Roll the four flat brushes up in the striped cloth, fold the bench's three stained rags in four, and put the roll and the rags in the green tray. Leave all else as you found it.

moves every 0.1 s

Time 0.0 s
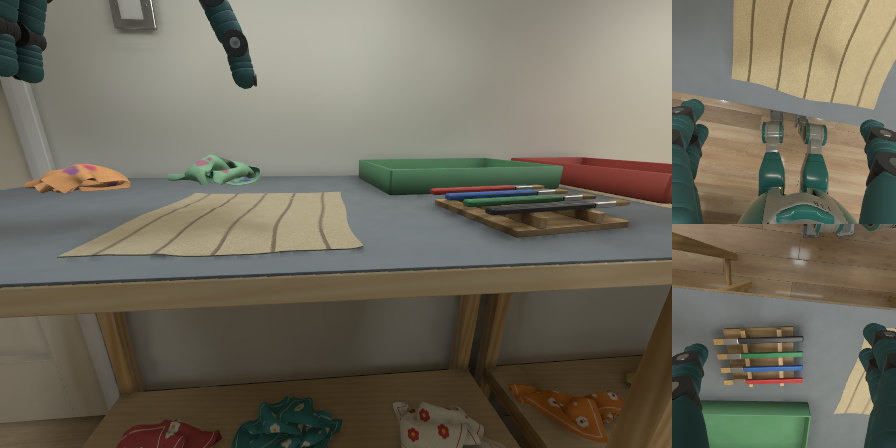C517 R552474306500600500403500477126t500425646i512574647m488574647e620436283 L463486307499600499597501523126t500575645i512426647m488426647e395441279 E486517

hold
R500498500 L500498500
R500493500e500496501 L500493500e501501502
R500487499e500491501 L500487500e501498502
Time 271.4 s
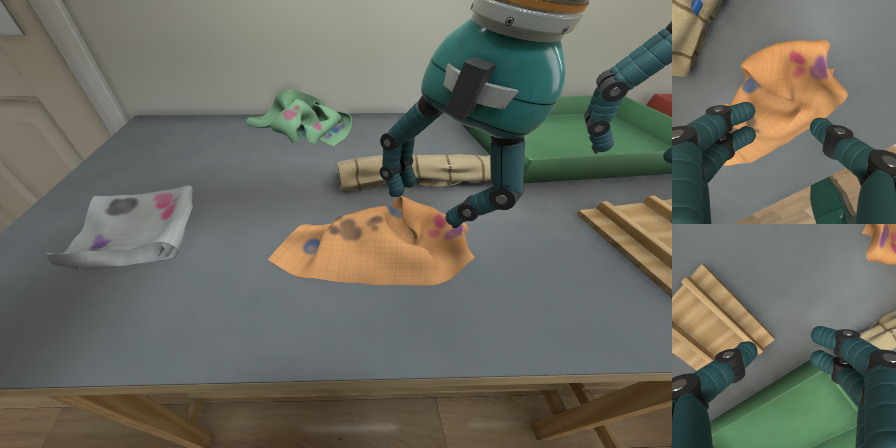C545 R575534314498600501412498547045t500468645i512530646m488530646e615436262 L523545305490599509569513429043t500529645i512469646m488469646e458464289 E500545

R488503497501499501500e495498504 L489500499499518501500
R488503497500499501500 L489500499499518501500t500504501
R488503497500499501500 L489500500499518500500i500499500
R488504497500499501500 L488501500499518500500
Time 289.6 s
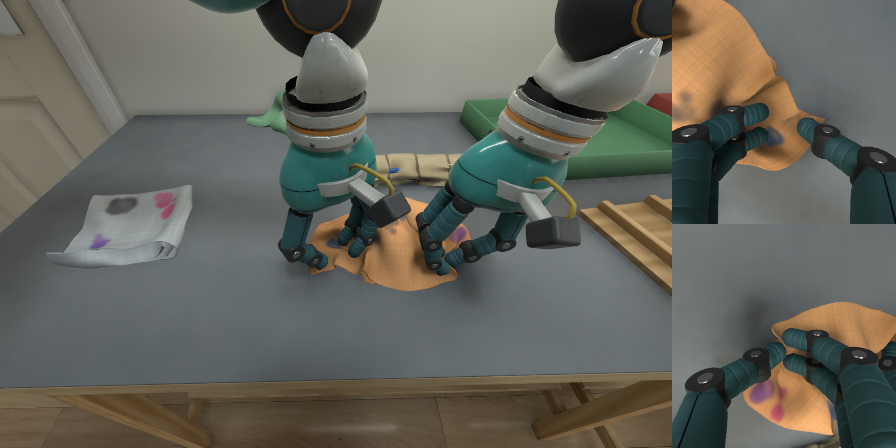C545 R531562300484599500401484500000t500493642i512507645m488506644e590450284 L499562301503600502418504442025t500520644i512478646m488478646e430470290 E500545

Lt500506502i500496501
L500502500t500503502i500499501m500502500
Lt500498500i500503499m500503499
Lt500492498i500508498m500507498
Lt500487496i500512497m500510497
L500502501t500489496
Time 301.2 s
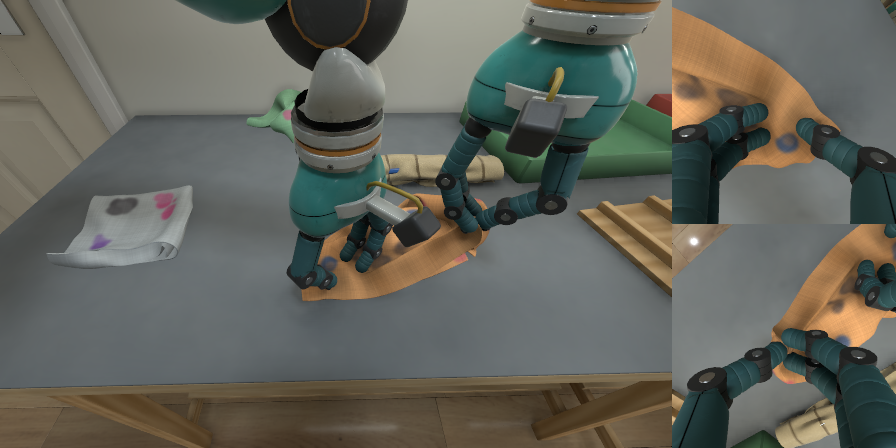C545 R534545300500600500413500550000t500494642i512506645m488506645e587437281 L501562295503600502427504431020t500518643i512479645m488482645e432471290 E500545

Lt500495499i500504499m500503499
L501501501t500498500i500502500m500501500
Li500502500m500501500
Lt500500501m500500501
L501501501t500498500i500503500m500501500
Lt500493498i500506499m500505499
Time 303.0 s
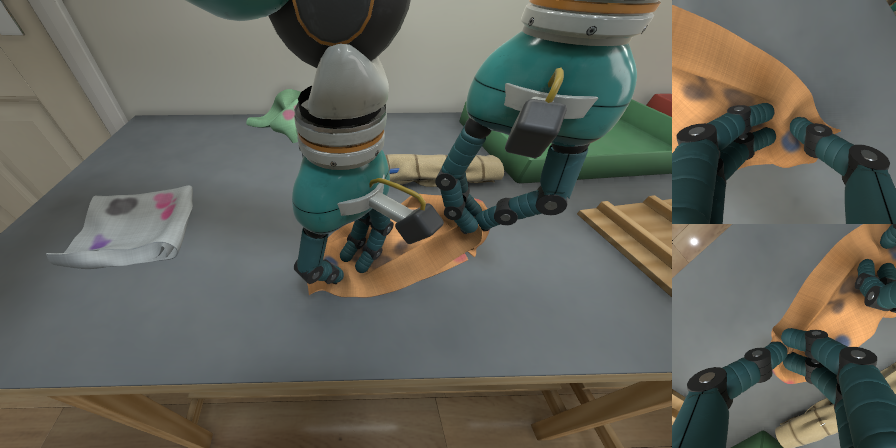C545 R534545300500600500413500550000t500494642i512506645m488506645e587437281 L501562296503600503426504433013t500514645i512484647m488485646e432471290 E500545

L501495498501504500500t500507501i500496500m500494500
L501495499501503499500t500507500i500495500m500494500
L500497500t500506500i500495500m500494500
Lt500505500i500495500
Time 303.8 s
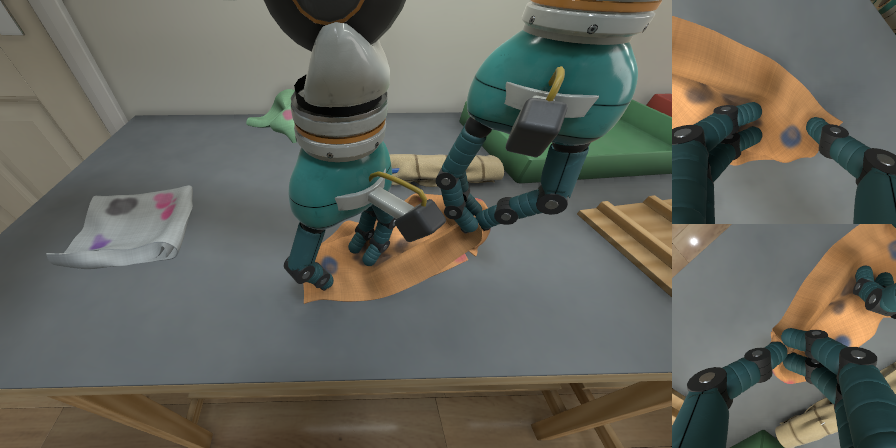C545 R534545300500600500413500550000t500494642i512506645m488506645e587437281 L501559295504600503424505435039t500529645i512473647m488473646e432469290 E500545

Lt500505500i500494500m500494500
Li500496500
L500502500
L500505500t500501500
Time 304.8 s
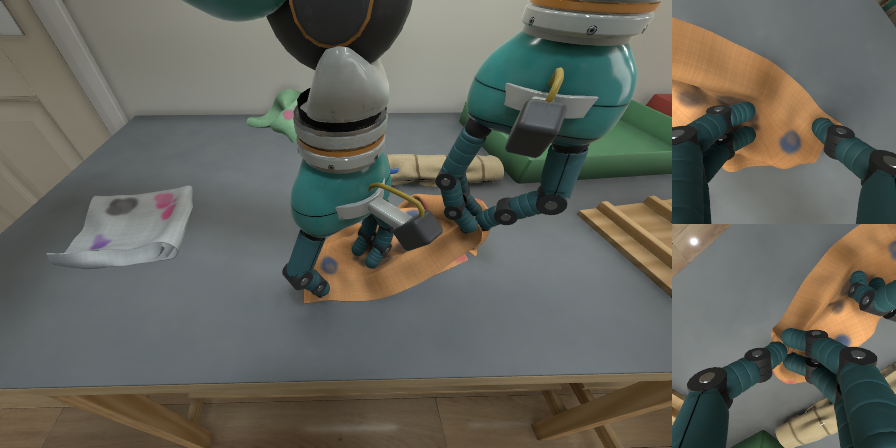C545 R534545300500600500413500550000t500494642i512506645m488506645e587437281 L501562295503600503424505435047t500532645i512468647m488468646e432470290 E500545

L502502502500500499500t500487497i500510498m500510498
L502501502t500479494i500516496m500515496
L502501502501500499500t500479494i500516496m500516497
L502500502t500484495i500514496m500513497
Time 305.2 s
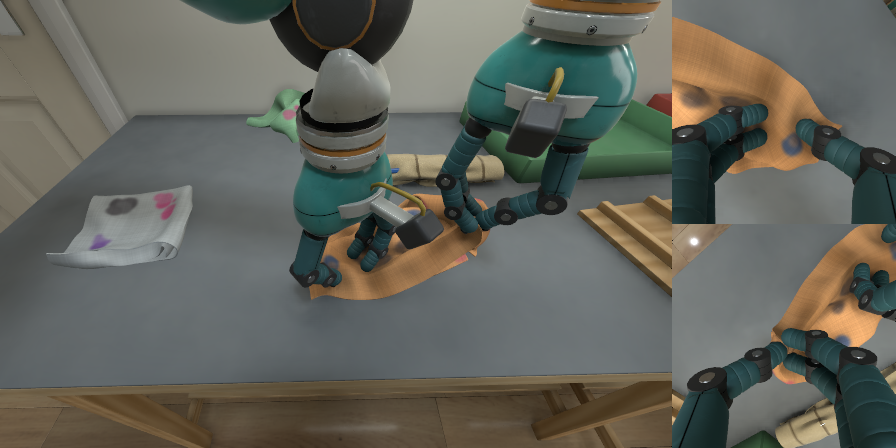C545 R534545300500600500413500550000t500494642i512506645m488506645e587437281 L502562296504600503424505435017t500515641i512482644m488481643e432471290 E500545

L501500501501500499500t500495500i500507500m500507500
L501500501t500515506i500490504m500491504
L501500501
L502500501501500499500t500513505i500490503m500491503
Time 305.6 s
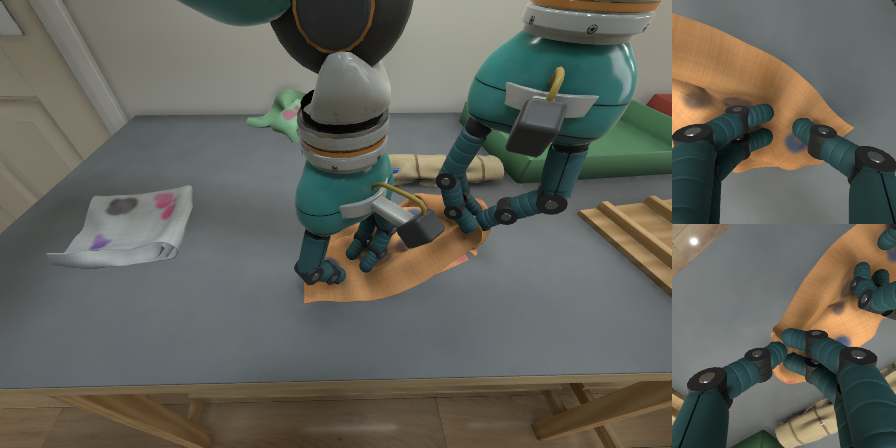C545 R534545300500600500413500550000t500494642i512506645m488506645e587437281 L503562296505600504424507435021t500518643i512480646m488481646e432471290 E500545

L502501501
Lt500505502
L501502500t500505502
Lt500505502
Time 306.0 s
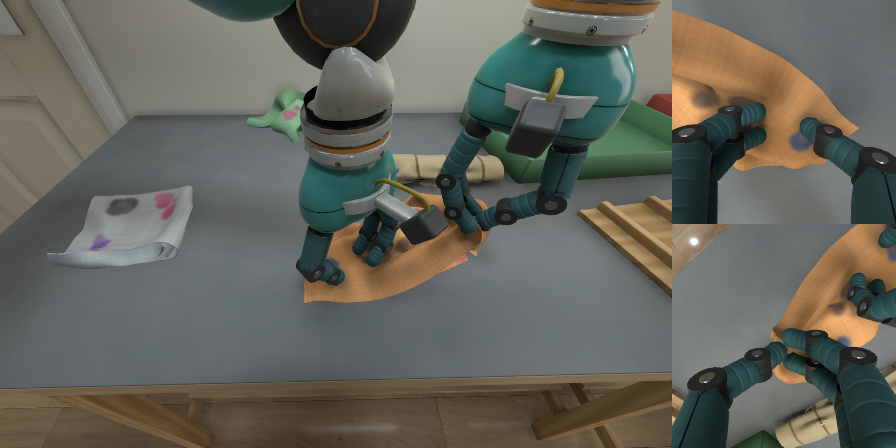C545 R534545300500600500413500550000t500494642i512506645m488506645e587437281 L503562297506600505424508435028t500522645i512477646m488477646e433471290 E500545

Lt500505502
Lt500505502
L499502499t500509501i500496500m500496500
L498496498499499500500t500517501i500490500m500490500
L496490497498497502500t500519500m500490500
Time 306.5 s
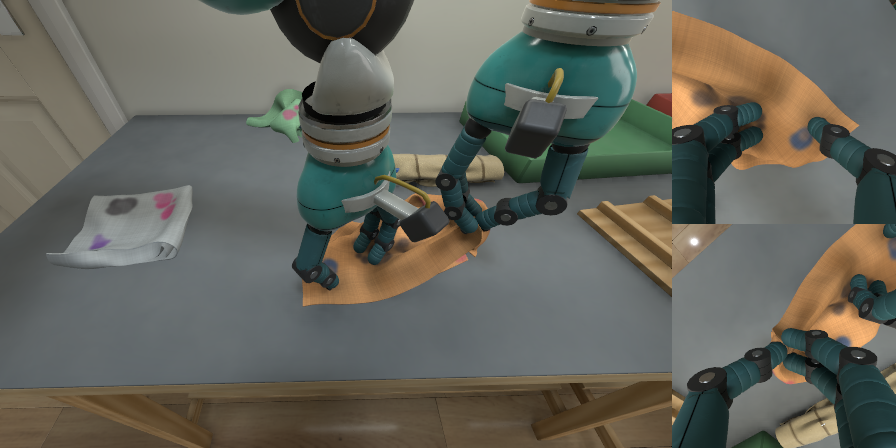C545 R534545300500600500413500550000t500494642i512506645m488506645e587437281 L503560296505600504425506434044t500533646i512472647m488472647e432470290 E500545

L496485498498496502500t500510500
L496485499498496502500t500500499
L496485499497496503500t500495500
R500499500 L495486499497496502500t500498500i500497500m500497500
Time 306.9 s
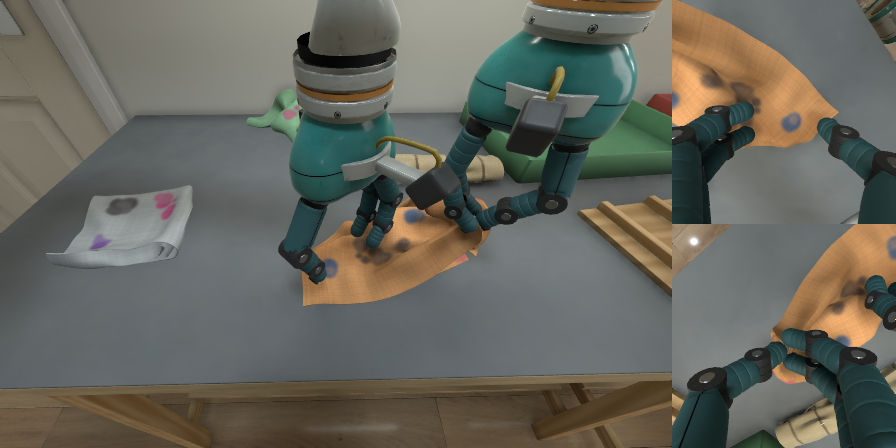C545 R534545300500600500413500550000t500494642i512506645m488506645e587437281 L501553296501600501429501430052t500536646i512467647m488467647e432466291 E500545

R498493501500501500500 L490488500498494499500m500497500e487489499
R496485502500502500500 L485490502499492495500
R496482502500502500500 L484491503499491493500
R496482502500502500500 L484492503498491493500
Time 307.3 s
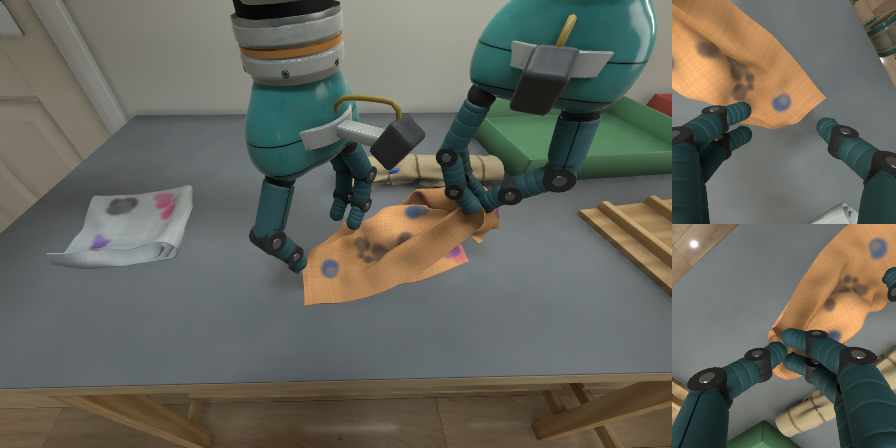C545 R533539301500600500415500552000t500494642i512506645m488506645e588434280 L495549297509600499438505422055t500537646i512465647m488465647e423463289 E500545

R496482503500502500500 L484491504498491493500
R497482502500502500500e498488496 L483491504499491493500
R496482502500502500500 L483491503499491494500
R496482502499503499500 L483492503499491494500
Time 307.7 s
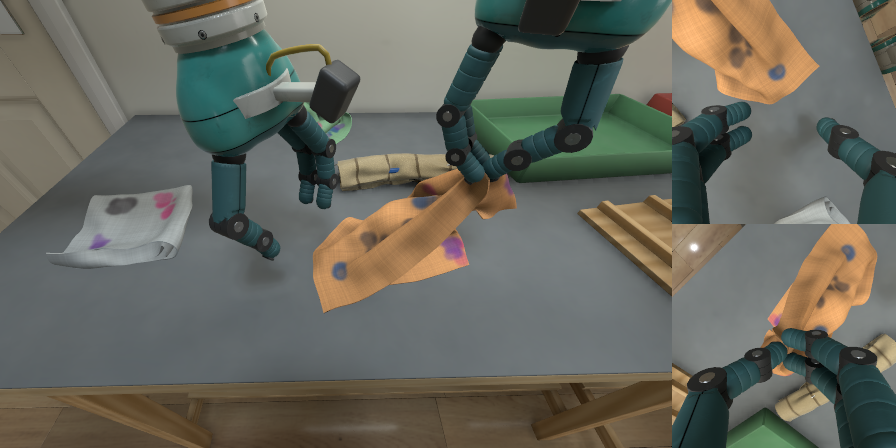C545 R531531302500600500416500555000t500494642i512506645m488506645e588429278 L488545298519598499450509414055t500537646i512465647m488465647e410461285 E500545

R496482503 L484492503499491493500
R496483502500502500500 L484492503498491493500
R494481503500503500500 L487493504498492493500
R492481503500503500500 L490495504497493493500
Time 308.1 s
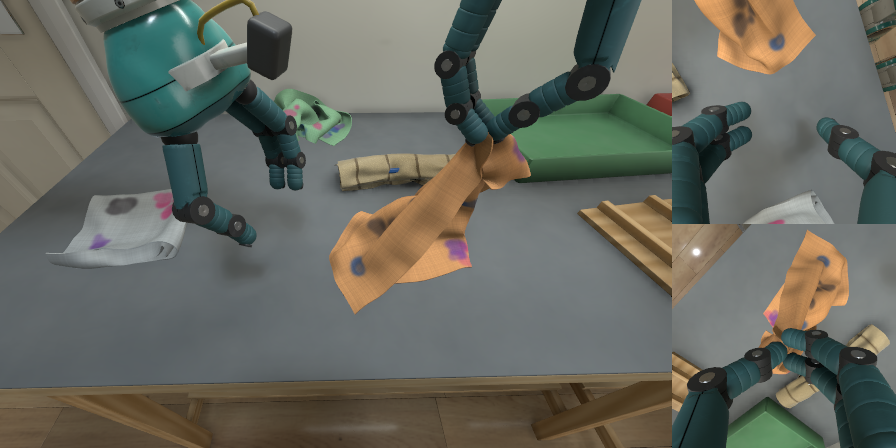C545 R529522303500600500419500558000t500494642i512506645m488506645e587425277 L482541300529596500463511408055t500537646i512465647m488465647e399461280 E500545

R491481503500503500500 L490496504497494493500
R491480504500503500500e493489497 L490496504497494493500
R490480504500503500500 L490496503497494493500
R490481503500503500500 L490497503496494493500
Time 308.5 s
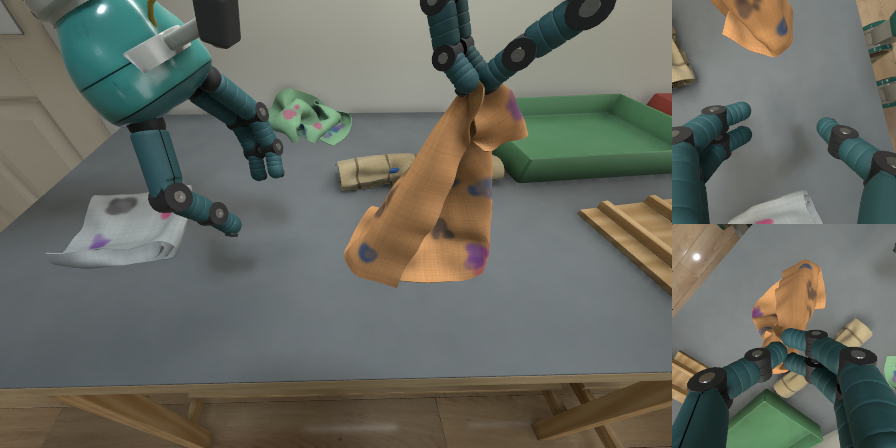C545 R525514304500600500421500562000t500494642i512506645m488506645e585421276 L478540301539592498473510404055t500537646i512465647m488465647e391461275 E500545

R491481503500503500500 L491496504496494493500
R491480504500502500500 L491496504497494493500
R491480503500502500500 L491496503497494493500
R491481503500503500500 L490497503497493493500
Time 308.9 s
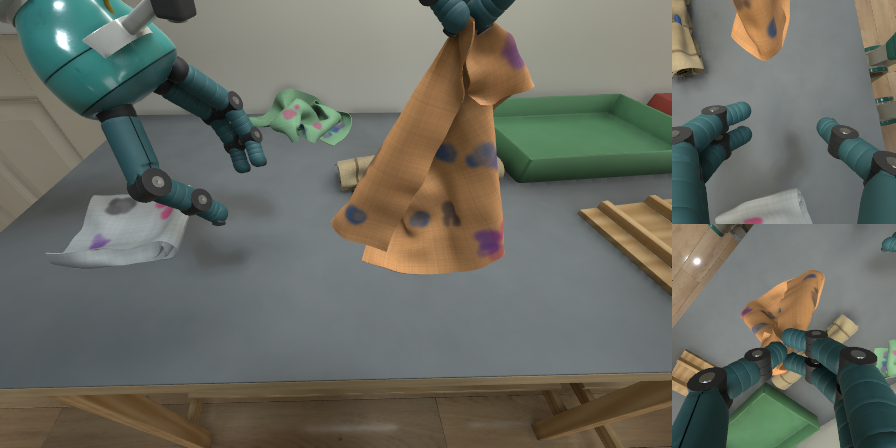C545 R521505306500600500424500565000t500494642i512506645m488506645e583418275 L475538303549587498483507402055t500537646i512465647m488465647e385463270 E500545

R491481503500503500500 L490497503497493493500
R491480504500503500500e491491497 L491496503497494493500
R491480504500503500500e491490496 L491496504497494492500
R491480504500503500500 L490496504497494492500
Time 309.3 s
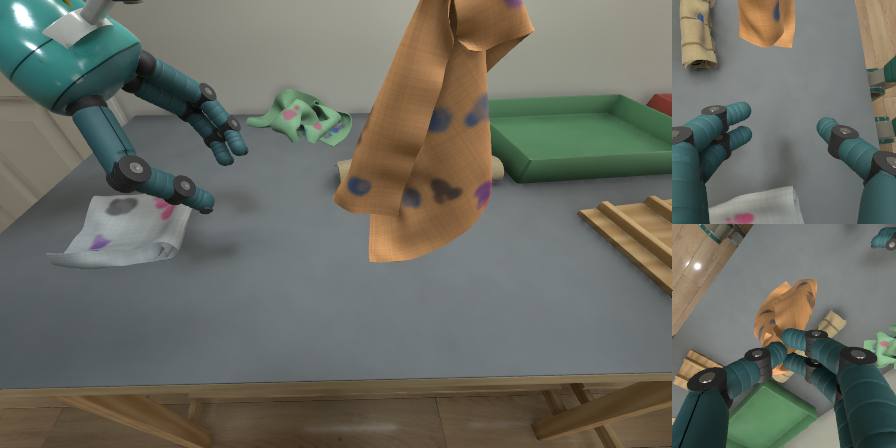C545 R517496308500600500427500568000t500494642i512506645m488506645e579414273 L471536304559581499494504400055t500537646i512465647m488465647e379464264 E500545

R491481503500503500500 L490497503496494493500
R491482503500503500500 L491497503497494494500
R494489502 L495498502498496496500
R498497501
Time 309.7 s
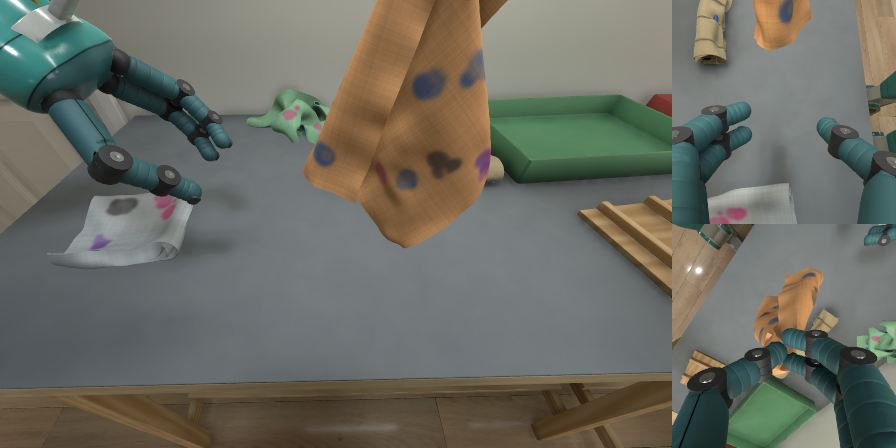C545 R514490309500600500429500571000t500494642i512506645m488506645e577412273 L468535305564577500501500400055t500537646i512465647m488465647e376466260 E500545

hold
R501500500
hold
hold
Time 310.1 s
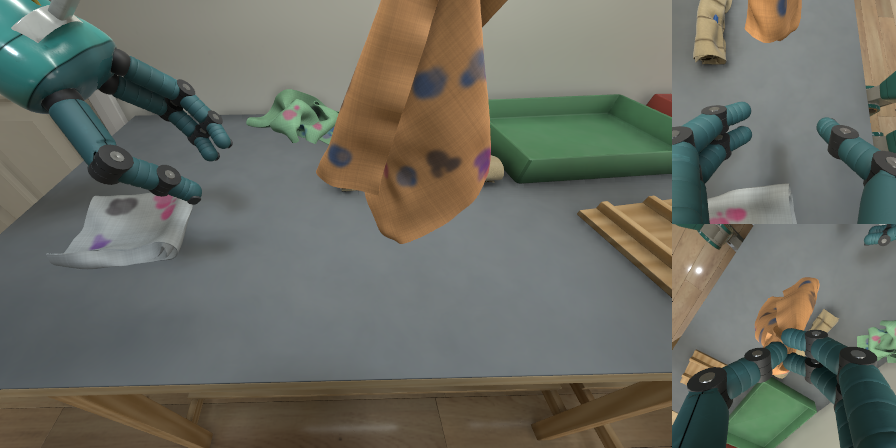C545 R514490309500600500429500570000t500494642i512506645m488506645e577412273 L468535305564577500501500400055t500537646i512465647m488465647e376466260 E500545

E500495
E500476
E500453
E500440
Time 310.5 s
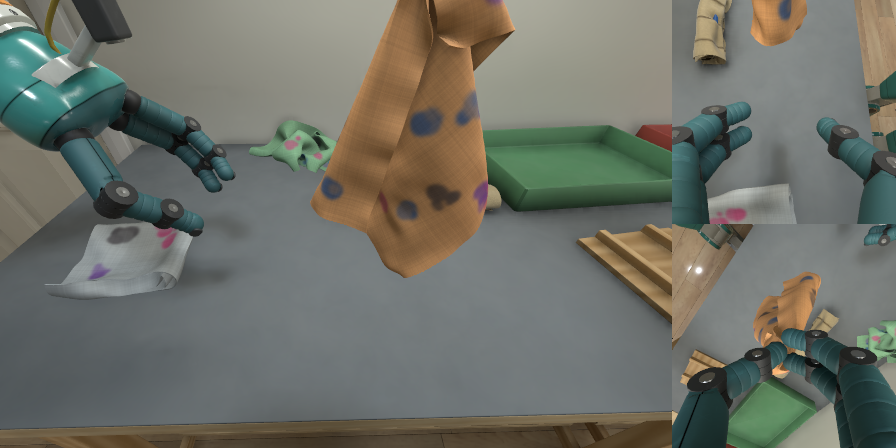C538 R514493307500600500429500570000t500494642i512506645m488506645e577415271 L468537304564577500501500400055t500537646i512465647m488465647e376468258 E500538

E500449
hold
hold
hold
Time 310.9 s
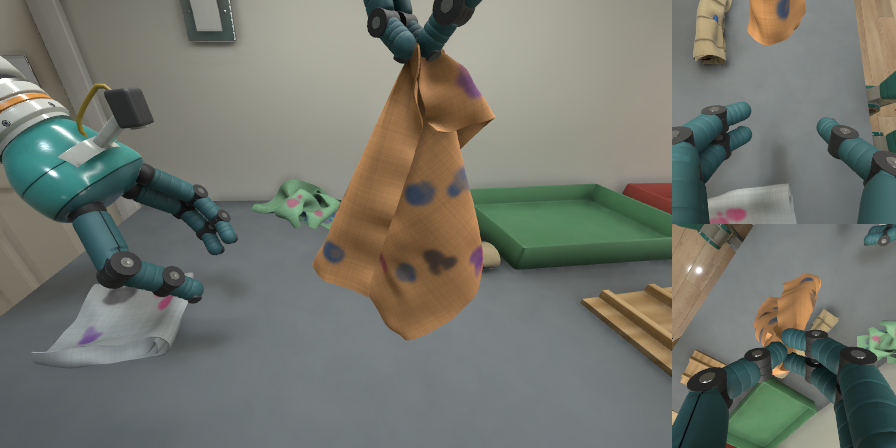C530 R514496306500600500429500570000t500494642i512506645m488506645e577417270 L468540303564577500501500400055t500537646i512465647m488465647e376471257 E500530

hold
hold
hold
hold
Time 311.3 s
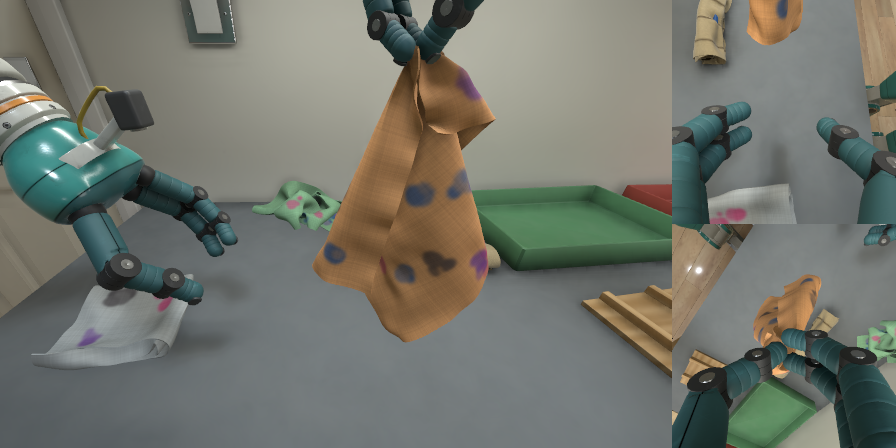C530 R514496306500600500429500570000t500494642i512506645m488506645e577418270 L468540303564577500501500400055t500537646i512465647m488465647e376471257 E500530

hold
R501499503500507500500 L505499503500498499500t500497500i500502500m500502500
R502498506500514500500 L509498505501495498500t500494499i500504500m500504500
R502498507500517500500 L511498506501494499500t500498500i500502500m500502500
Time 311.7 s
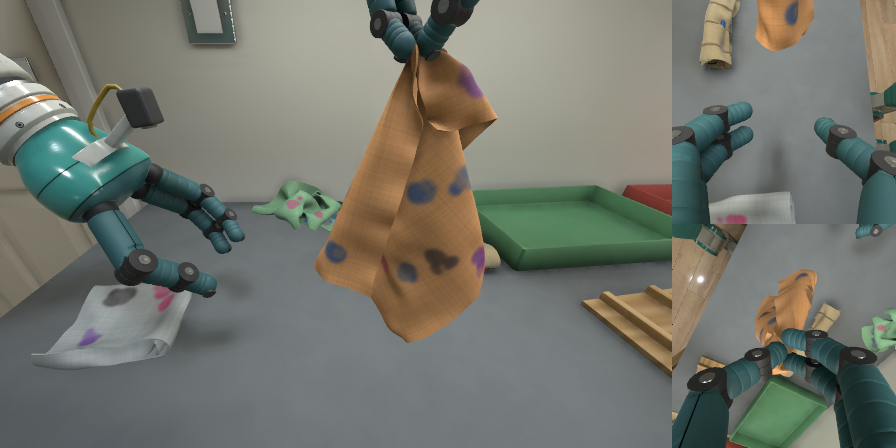C530 R514495308500600500439500579000t500494642i512506645m488506645e576417270 L471540304565576504505500400050t500533645i512467647m488466647e376471258 E500530

R502498507500517500500e495495498 L511497507501494499500t500492498i500506499m500506499e505495507
R502498507500517500500 L511497507500494498500t500501500i500499500m500501500
R502498507500517500500 L510498506500494498500i500499500m500499500
R502498507500517500500 L511498506501494499500
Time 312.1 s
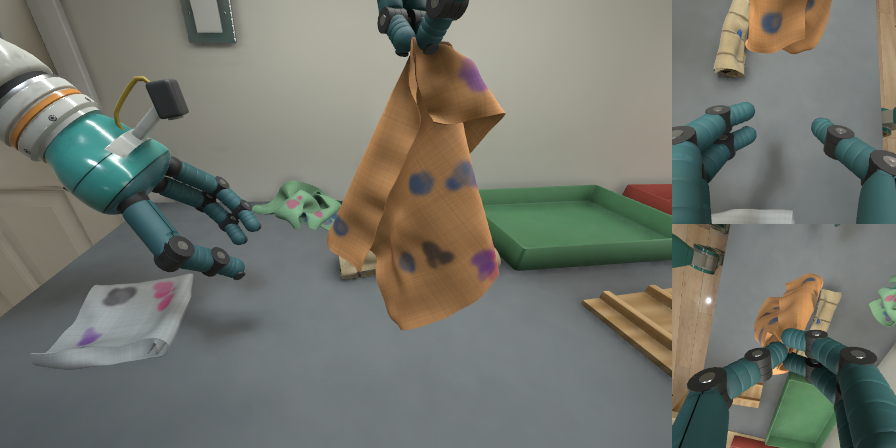C530 R515494311500600500462500592000t500494642i512506645m488506645e575416270 L475539307566574510514501401048t500533645i512467646m488468646e379470261 E500530

R503498507500516500500 L511498506501495499500i500499500m500498500
R503498507501516500500 L511498507501494498500
R502498507501517500500 L510498507501494498500
R501498507500517500500e494496498 L511497506500494498500
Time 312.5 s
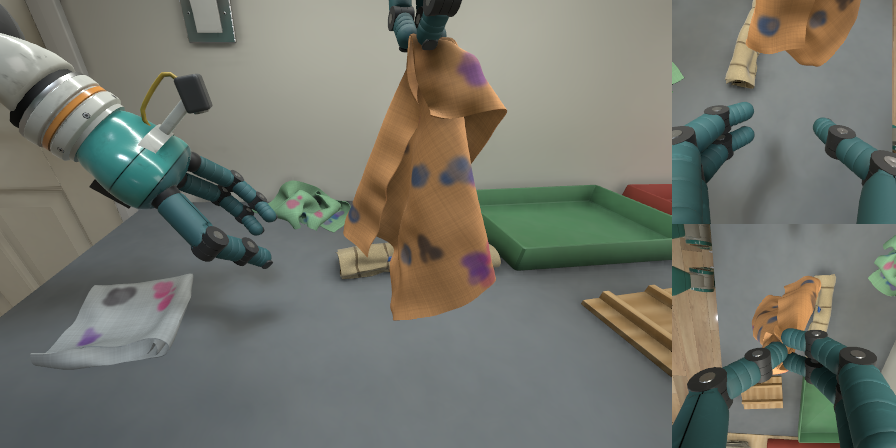C530 R516494314500600500486500599000t500494642i512506645m488506645e574415269 L480538311567572517523501403050t500534645i512467646m488467646e381469263 E500530

R502498507500517500500 L511497506500494499500
R502498507500516500500 L510498506501494499500
R503499507500516500500 L511499506501495498500
R502498507500517500500 L511498507501495498500e507497508
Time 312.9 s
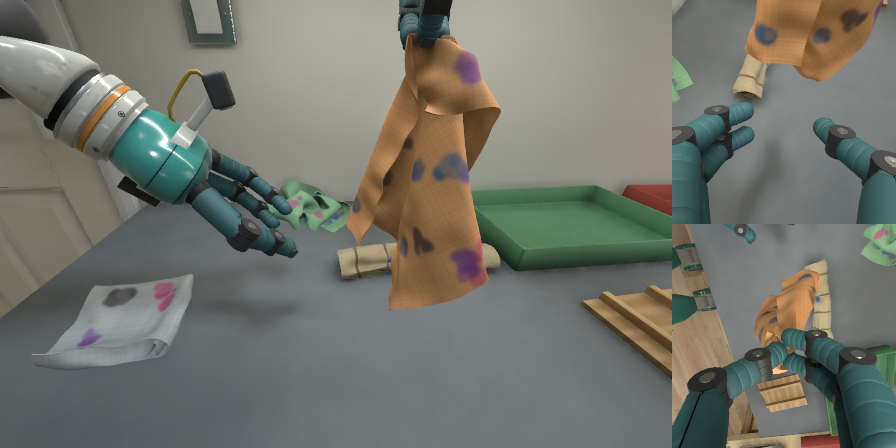C530 R517493317500600500511500599000t500494642i512506645m488506645e572414269 L485537313567571523531501405050t500534645i512467646m488467646e384469266 E500530

R502497507500517500500 L510497507500494499500
R503498506500517500500 L511497506500494499500
R503497508501517500500e494496498 L511497506501494498500
R503497511501517500500e494496498 L511499507501494498500
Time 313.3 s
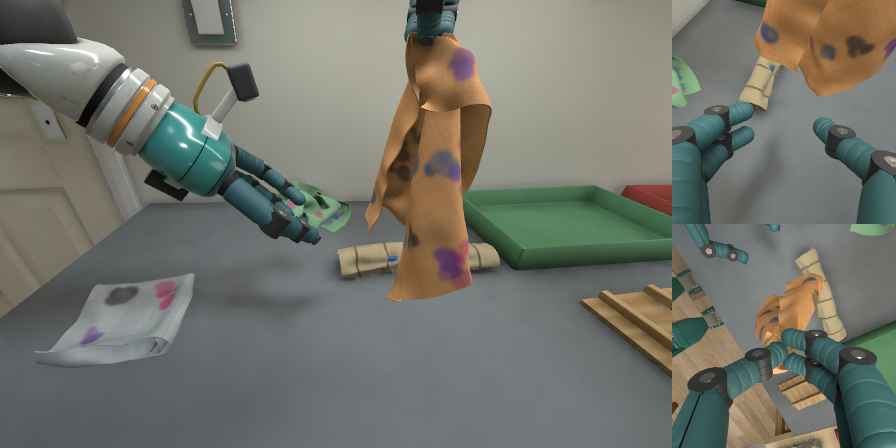C530 R518493319501600500536500593000t500494642i512506645m488506645e570414270 L490535316566569530540502408050t500534645i512467646m488467646e387469270 E500530

R503496514501517501500e496498499 L511499509500494499500
R504495517501518501500e499501501 L510501510500494499500
R500502505500497500500 L498503503500502500500
hold
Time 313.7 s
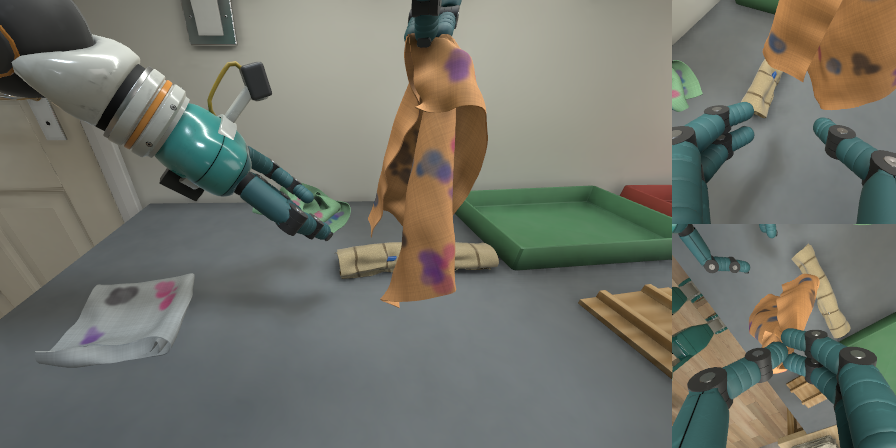C530 R518493318501600500541500591000t500494642i512506645m488506645e569413270 L491535317565569531541502409050t500534645i512467646m488467646e388471271 E500530

R500502505
R500502505499500500500
hold
R499502503500500500500 L499501504
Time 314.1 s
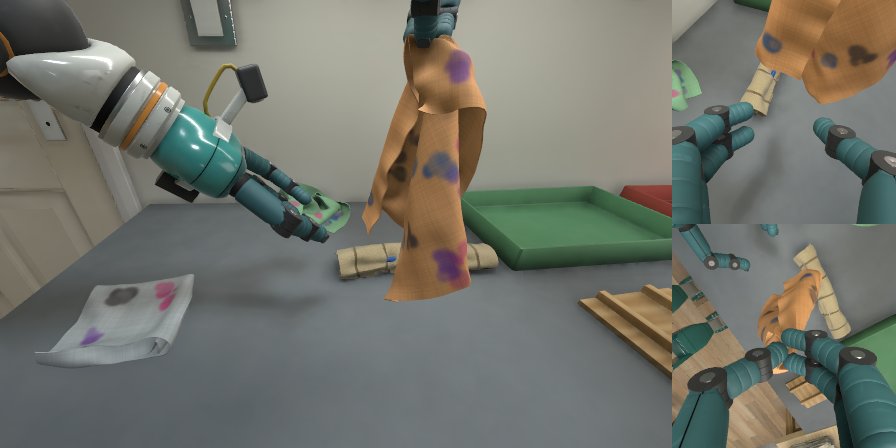C530 R518493319501600499540500592000t500494642i512506645m488506645e569414270 L491536317566569531541502409050t500534645i512467646m488467646e388471271 E500530

R499503499
R500503495
R501500492
hold
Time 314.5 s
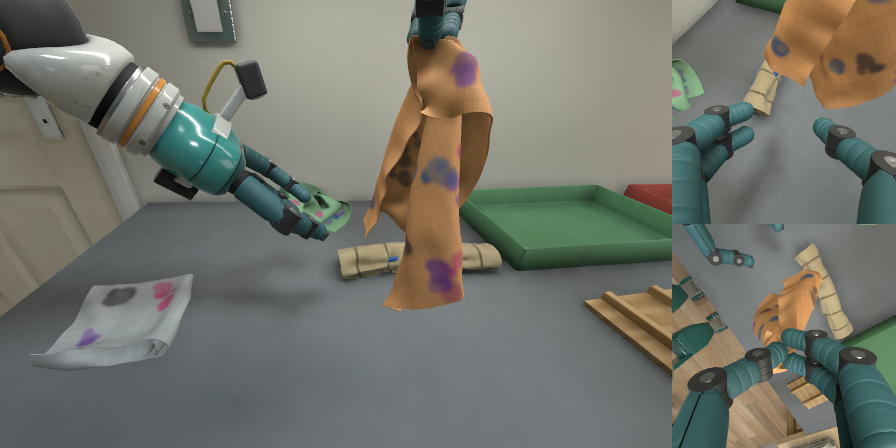C530 R518493316501600500540500592000t500494642i512506645m488506645e570412268 L491535317566569531541502409050t500534645i512467646m488467646e388470270 E500530

hold
hold
hold
hold
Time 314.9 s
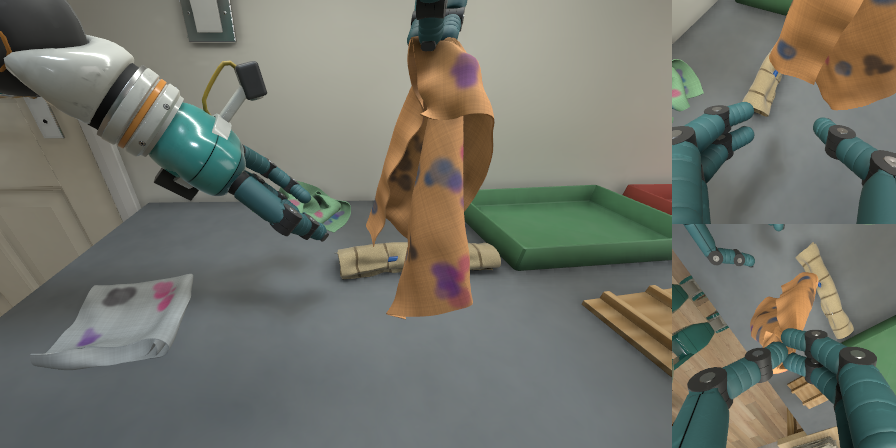C530 R518494316501600499540500592000t500494642i512506645m488506645e570412268 L491535317566569531541502409050t500534645i512467646m488467646e388470270 E500530

hold
hold
hold
hold
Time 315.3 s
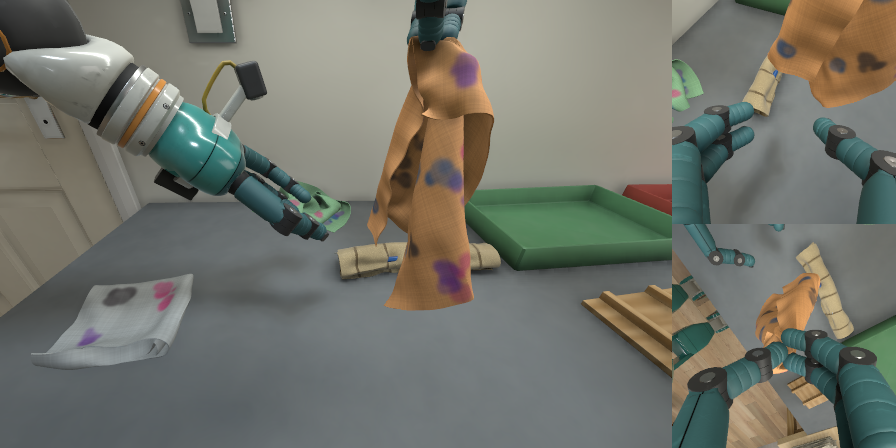C530 R518494316501600499540500592000t500494642i512506645m488506645e570412268 L491535317566569531541502409050t500534645i512467646m488467646e388470270 E500530

hold
hold
hold
hold
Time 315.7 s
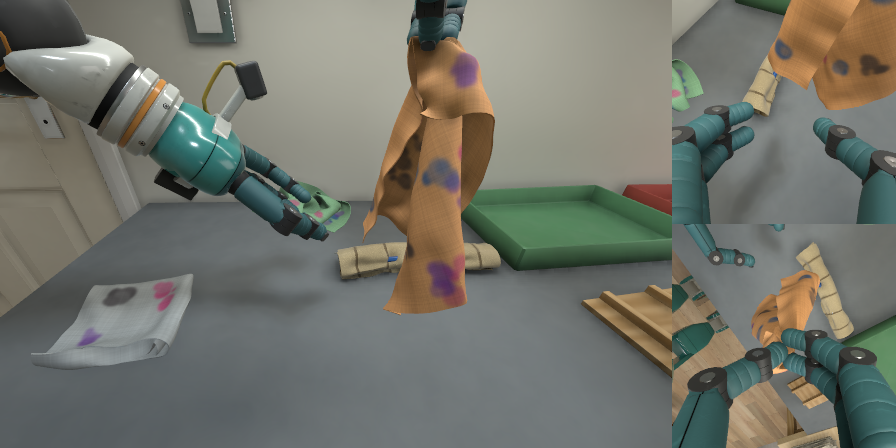C530 R518494316501600499540500592000t500494642i512506645m488506645e570412268 L491535317566569531541502409050t500534645i512467646m488467646e388470270 E500530

hold
hold
hold
hold
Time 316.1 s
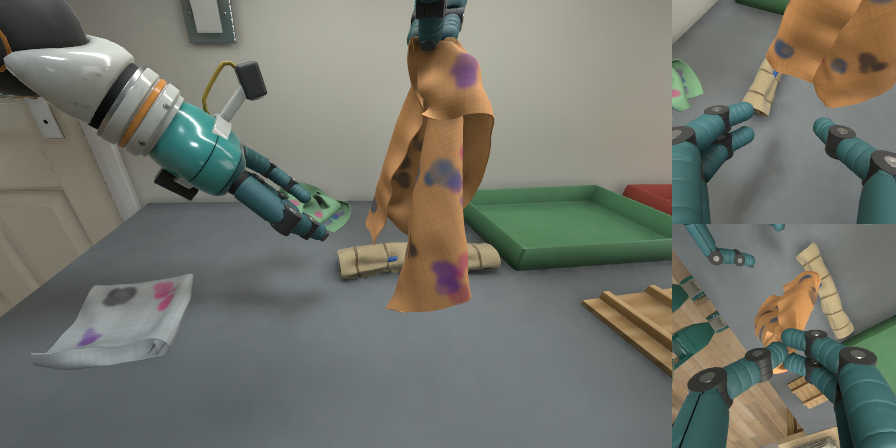C530 R518494316501600499540500592000t500494642i512506645m488506645e570412268 L491535317566569531541502409050t500534645i512467646m488467646e388470270 E500530

hold
hold
hold
hold
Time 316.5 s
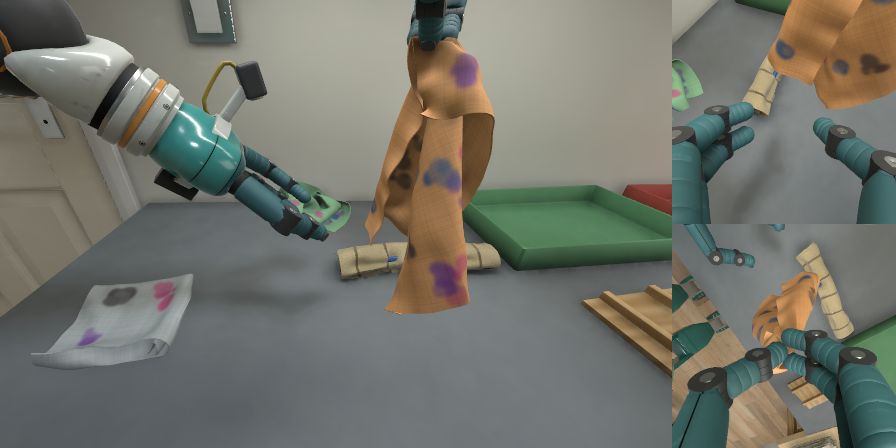C530 R518494316501600499540500592000t500494642i512506645m488506645e570412268 L491535317566569531541502409050t500534645i512467646m488467646e388470270 E500530

hold
hold
hold
hold
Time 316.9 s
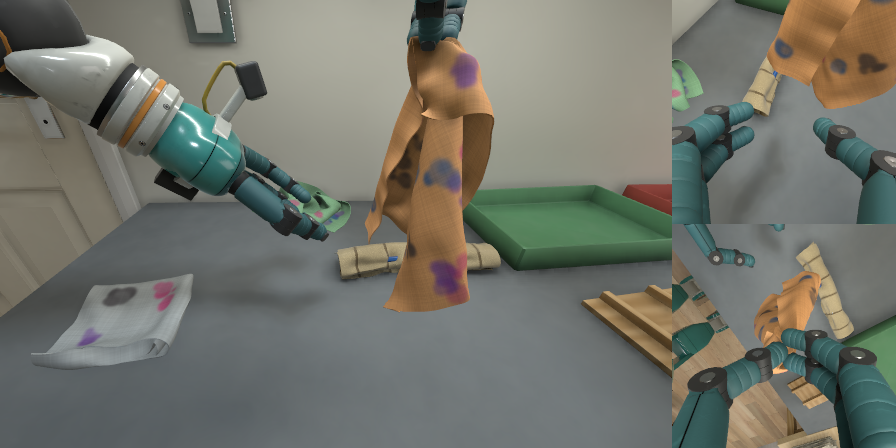C530 R518494316501600499540500592000t500494642i512506645m488506645e570412268 L491535317566569531541502409050t500534645i512467646m488467646e388470270 E500530

hold
hold
hold
hold
hold
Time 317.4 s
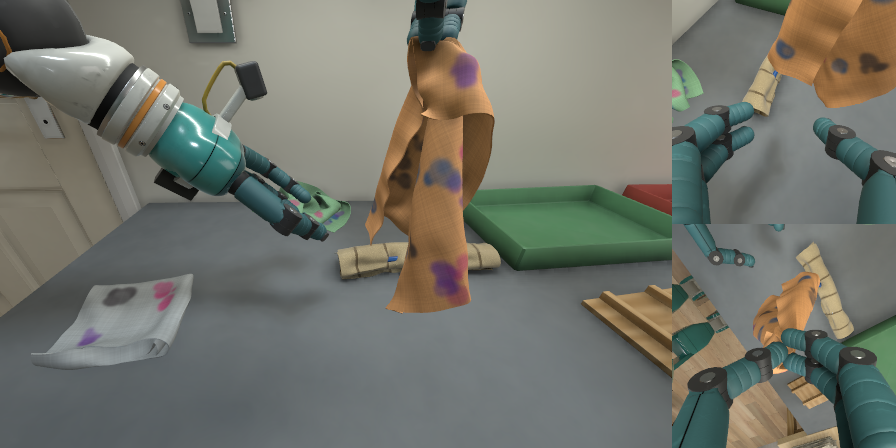C530 R518494316501600499540500592000t500494642i512506645m488506645e570412268 L491535317566569531541502409050t500534645i512467646m488467646e388470270 E500530

hold
hold
hold
hold
hold
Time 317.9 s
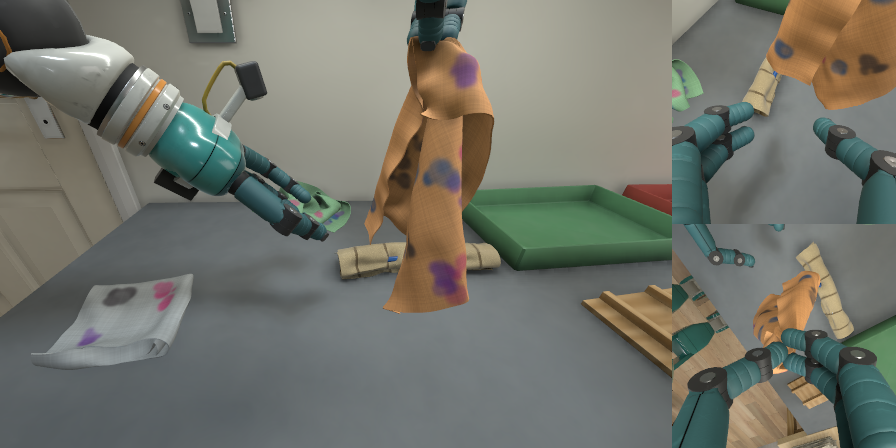C530 R518494316501600499540500592000t500494642i512506645m488506645e570412268 L491535317566569531541502409050t500534645i512467646m488467646e388470270 E500530

hold
hold
hold
hold
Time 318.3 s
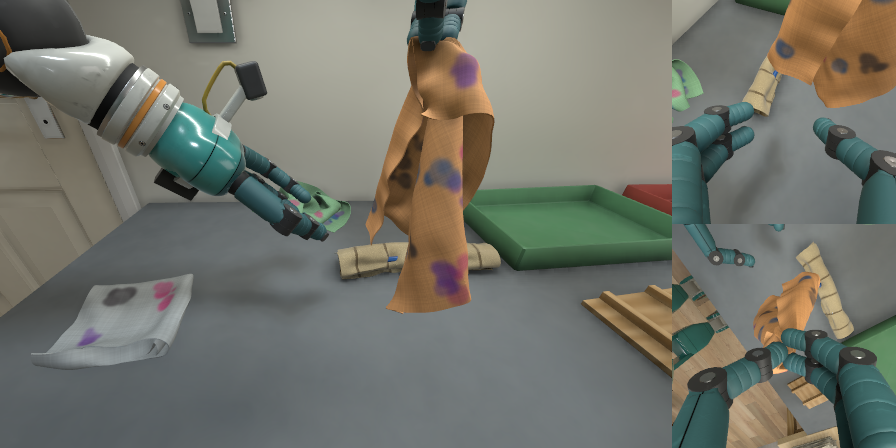C530 R518494316501600499540500592000t500494642i512506645m488506645e570412268 L491535317566569531541502409050t500534645i512467646m488467646e388470270 E500530

hold
L505501497499494500500t500496500i500504500m500504500
L511502495500489500500t500495500i500505500m500505500
L513503495500487499500
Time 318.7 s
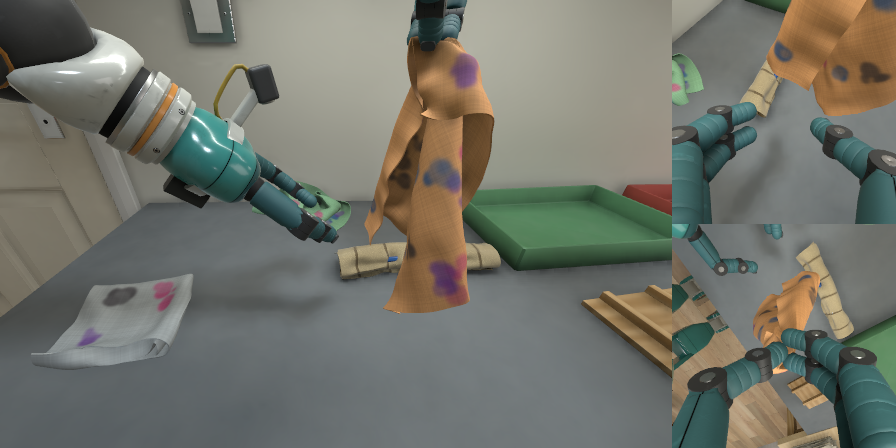C530 R518494316501600499540500592000t500494642i512506645m488506645e570412268 L494536316562569537550501414043t500530645i512470646m488470646e389475270 E500530

L512502495500487499500t500496500i500505500m500505500
L512501495500487499500i500502500m500502500
L513501495501487499500t500490498i500507499m500507499
L513502495501488499500t500497500i500502500m500502500
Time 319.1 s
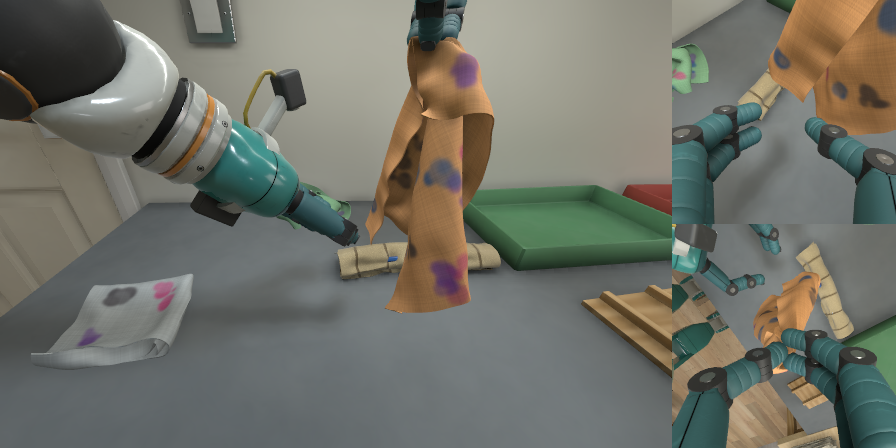C530 R518494316501600499540500592000t500494642i512506645m488506645e570412268 L499537314555568549566501425032t500524645i512475646m488474646e393486271 E500530

L513502495500488499500t500491498i500507499m500507499
L513502494500487499500t500504501i500498501m500499501
L513502494500487499500
L513503495500487500500
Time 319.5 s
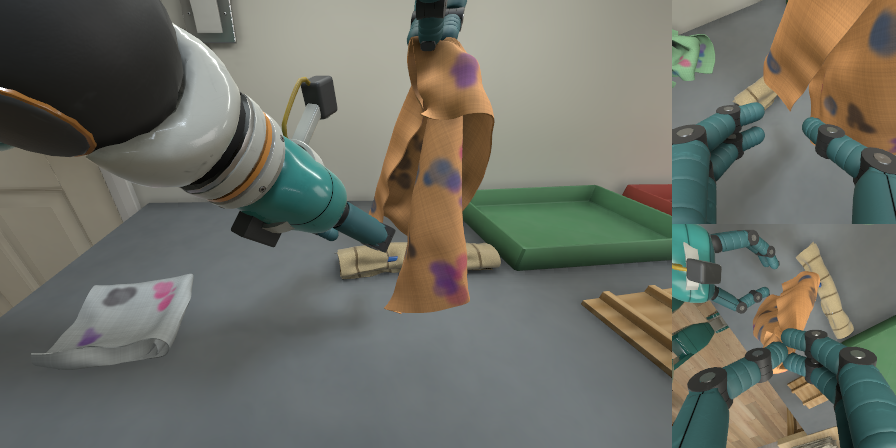C530 R518494316501600499540500592000t500494642i512506645m488506645e570412268 L504537311546567558579500439033t500525645i512475647m488475647e402495274 E500530

L512502495500488500500m500498500
L507501497500493500500
hold
hold
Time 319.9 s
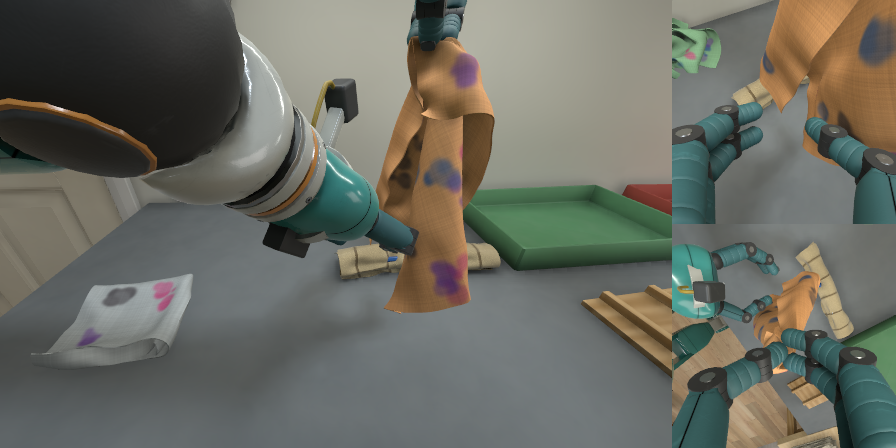C530 R518494316501600499540500592000t500494642i512506645m488506645e570412268 L507538311540567562584500446035t500527645i512474647m488474647e408500275 E500530

L500501500500500500500
hold
L501500501
L502500504
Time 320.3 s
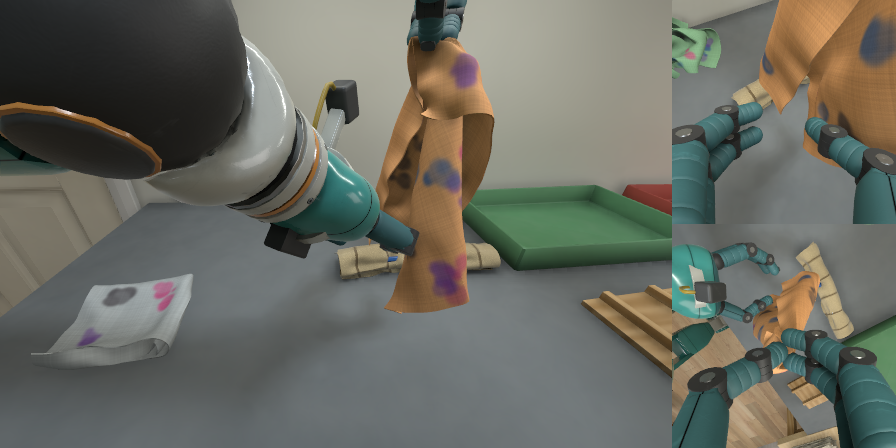C530 R518494316501600499540500592000t500494642i512506645m488506645e570412268 L507538311540567562584500446035t500527645i512474647m488474647e409500275 E500530

L503501507
L504501509
L504501509
L504501508
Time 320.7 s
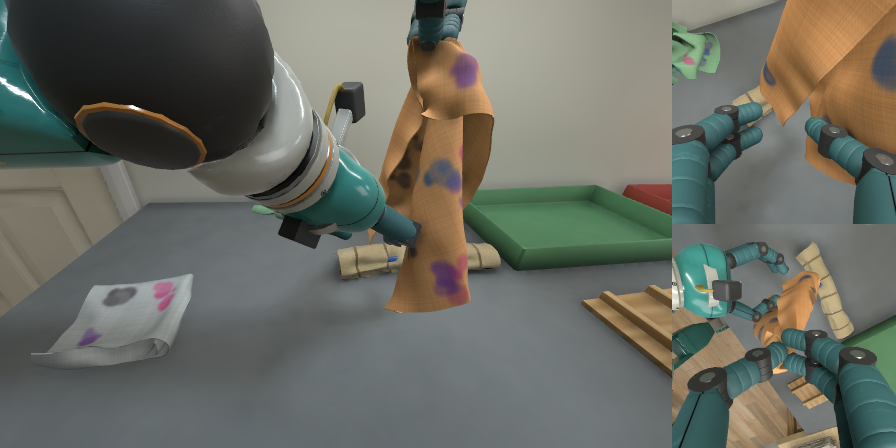C530 R518494316501600499540500592000t500494642i512506645m488506645e570412268 L509538315540567562584500446035t500527645i512474647m488474647e410499276 E500530

L504501508
L503501509
L503501509
L504502508
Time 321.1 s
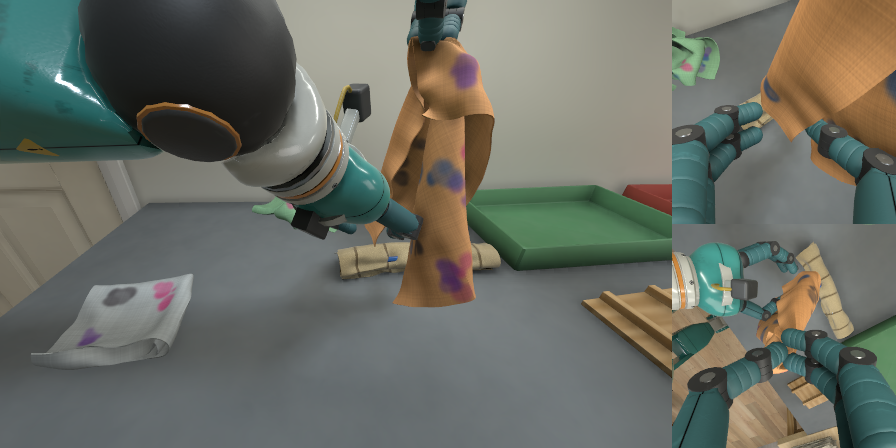C530 R518494316501600499540500592000t500494642i512506645m488506645e570412268 L510539319540567562584500446035t500527645i512474647m488474647e412499277 E500530

L504502507
L502501504
hold
hold
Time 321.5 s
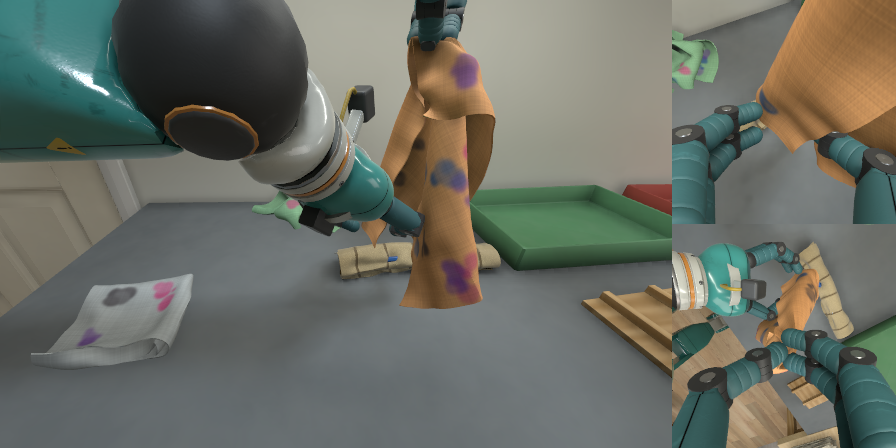C530 R518494316501600499540500592000t500494642i512506645m488506645e570412268 L511539320540567562584500446035t500527645i512474647m488474647e413499277 E500530

hold
hold
hold
hold
